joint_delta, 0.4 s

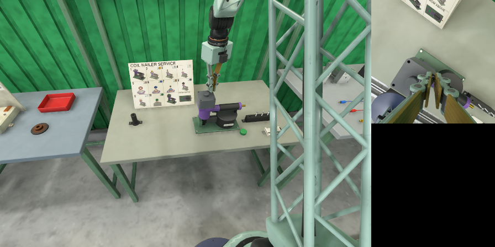R joints 3 37 99 -1 44 152, 816 -45 261, 0 -1 -100, 44 -90 1, 7. Torso joints 146. Camera 59 200 815, 67 -9 -73, -13 -99 0

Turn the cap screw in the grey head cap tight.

R500500500500500500510
